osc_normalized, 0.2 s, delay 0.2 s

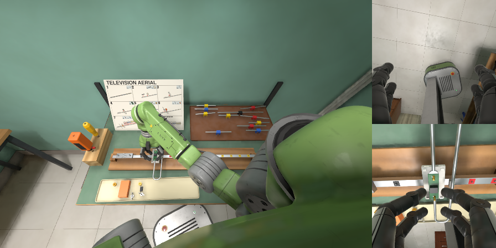R 415 -6 89, -25 11 -96, -42 -91 0, 22, tips 19 -19 147, 18 19 146, -18 19 147, -18 -19 147. L 20 541 134, 0 0 -100, 96 -28 0, 126, tips 18 74 147, 18 -74 147, -18 -74 147, -18 74 147. Base. Head -25 55. Camera 97 -29 757, 52 -24 -82, -42 -91 0

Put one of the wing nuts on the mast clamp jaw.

[-0.175, 0.115, 0.000, 0.027, -0.099, 0.332, 0.81, 0.000, 0.004, -0.006, 0.000, -0.007, -0.007, 0.000, -0.006, -0.006, 0.000, 0.000, -0.006, 0.000, 0.000, 0.000, 0.000, 0.000, 0.000, -1.00, 0.000, 0.000, 0.000, 0.000, 0.000, 0.000, 0.000, 0.000, 0.000, 0.000, 0.000, 0.000, 0.000, 0.000, 0.000, 0.000, 0.000]
